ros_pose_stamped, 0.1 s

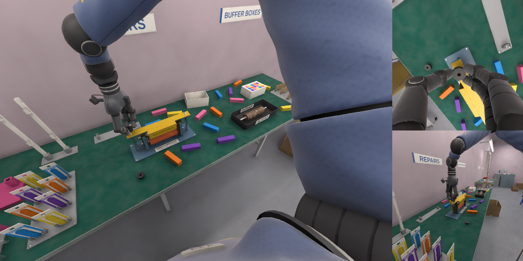R 660 75 932, 0 1 -100, 93 -35 -1, 20, tips 0 -21 176, 15 21 178, -15 22 178. Base. Camera 132 -32 1370, 66 -26 -71, -36 -93 0
pose: {position: {x: 0.6597, y: 0.0752, z: 0.9324}, orientation: {x: -0.823, y: -0.568, z: 0.000, w: 0.004}}
gripper: {position: 0.0202}
thumb: {thumb_x: 0.0000, thumb_y: -0.0212, thumb_z: 0.1757}
index: {index_x: 0.0152, index_y: 0.0208, index_z: 0.1777}
middle: {middle_x: -0.0152, middle_y: 0.0221, middle_z: 0.1780}
base: {forward: 0.0000, left: 0.0000, turn_left: 0.000}

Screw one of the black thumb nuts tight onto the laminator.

pose: {position: {x: 0.6602, y: 0.0779, z: 0.9312}, orientation: {x: -0.823, y: -0.568, z: -0.001, w: 0.004}}
gripper: {position: 0.0057}
thumb: {thumb_x: 0.0000, thumb_y: -0.0026, thumb_z: 0.1679}
index: {index_x: 0.0152, index_y: 0.0047, index_z: 0.1720}
middle: {middle_x: -0.0152, middle_y: 0.0049, middle_z: 0.1720}
